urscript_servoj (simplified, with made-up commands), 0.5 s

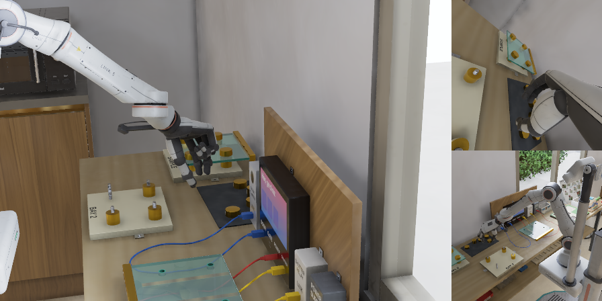R joints -20 22 109 -105 -19 78, 655 286 107, 27 -5 -96, 50 86 10, 52, tips 21 29 177, 34 102 178, 9 103 178, -14 57 94, -30 55 85. Torso joints 510. Base. Camera 459 -1535 829, 14 93 -34, 99 -16 -3
servoj([-0.3483, 0.3893, 1.9025, -1.8386, -0.3398, 1.3577])
rq_move(158)
set_thumb([0.021, 0.029, 0.177])
set_index([0.034, 0.102, 0.178])
set_middle([0.009, 0.103, 0.178])
set_ring([-0.014, 0.057, 0.094])
set_little([-0.030, 0.055, 0.085])
set_torso([0.510])
set_base([0.000, 0.000, 0.0000])

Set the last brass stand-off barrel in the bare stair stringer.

servoj([-0.3936, 0.5500, 1.6635, -2.4815, -0.2101, 2.1433])
set_index([0.034, 0.103, 0.178])
